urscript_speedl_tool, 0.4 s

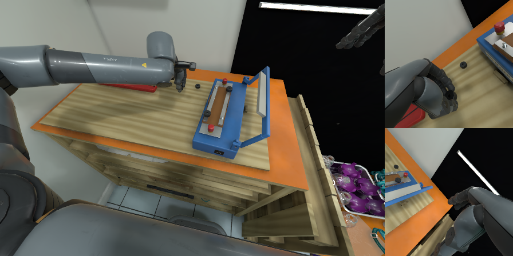R 389 161 330, 0 100 0, -7 0 100, 96, tips 17 -13 122, 29 106 123, 6 107 125, -18 107 121. L -50 382 509, 0 100 0, -18 0 -98, 16, tips 17 -30 123, 25 -62 124, 6 -63 124, -13 -40 60. Base. Camera 481, 0 80 60, 100 0 0

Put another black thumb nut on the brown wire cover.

speedl(in_tool([0.000, 0.000, 0.000, 0.00, 0.00, 0.00]), a=5) # right
rq_move(0) # right
set_thumb([0.000, 0.000, 0.000]) # right
set_index([0.000, 0.000, 0.000]) # right
set_middle([0.000, 0.000, 0.000]) # right
set_ring([0.000, 0.000, 0.000]) # right
speedl(in_tool([0.183, 0.155, -0.105, 0.00, 0.01, -1.25]), a=5) # left
rq_move(250) # left
set_thumb([0.000, 0.000, 0.000]) # left
set_index([0.000, 0.000, 0.000]) # left
set_middle([0.000, 0.000, 0.000]) # left
set_ring([0.000, -0.005, -0.009]) # left
set_base([0.000, 0.000, 0.000])
